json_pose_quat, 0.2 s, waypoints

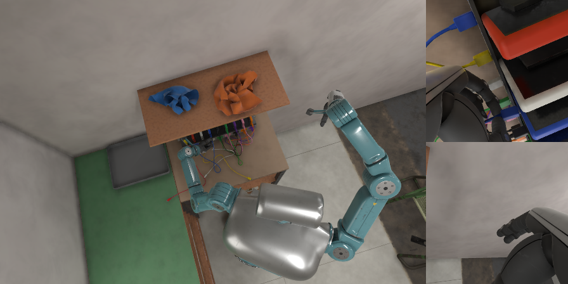R 472 -24 654, 0 0 -100, 100 0 0, 96, tips 15 -12 123, 21 106 124, 4 106 125. L 376 459 92, 87 -50 -4, 8 6 99, 0, tips 17 -37 105, 21 -53 107, 6 -44 72. Base. Camera -89 114 1653, 27 21 -94, 39 -92 -9
{"right": {"position": [0.472, -0.024, 0.654], "rotation": [0.000, -0.707, -0.707, 0.001], "gripper": 0.096, "thumb": [0.015, -0.012, 0.123], "index": [0.021, 0.106, 0.124], "middle": [0.004, 0.106, 0.125]}, "left": {"position": [0.376, 0.459, 0.092], "rotation": [0.613, 0.607, 0.391, 0.320], "gripper": 0.000, "thumb": [0.017, -0.037, 0.105], "index": [0.021, -0.053, 0.107], "middle": [0.006, -0.044, 0.072]}, "base": [0.000, 0.000, 0.000]}

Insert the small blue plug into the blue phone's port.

{"right": {"position": [0.472, -0.023, 0.654]}, "left": {"position": [0.383, 0.463, 0.094], "rotation": [0.612, 0.606, 0.396, 0.317], "thumb": [0.018, -0.044, 0.102], "index": [0.021, -0.046, 0.104], "middle": [0.006, -0.044, 0.069]}}
